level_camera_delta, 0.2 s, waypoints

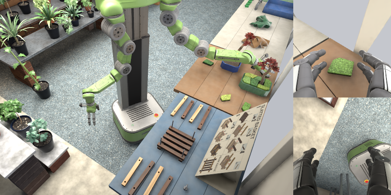R -380 1310 1002, 0 100 0, 4 0 100, 126, tips 18 -74 147, 18 74 147, -18 74 147, -18 -74 147. L 925 982 1213, 86 50 10, 11 1 -99, 84, tips 18 51 147, 18 -50 146, -18 -50 146, -18 50 146. Base. Camera 1854, 2 73 68, 100 -2 0

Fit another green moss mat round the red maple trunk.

R500500500500500500500t500500500i500500500m500500500r500500500 L504516501500500500499t500498500i500501500m500502500r500499500 B500500500
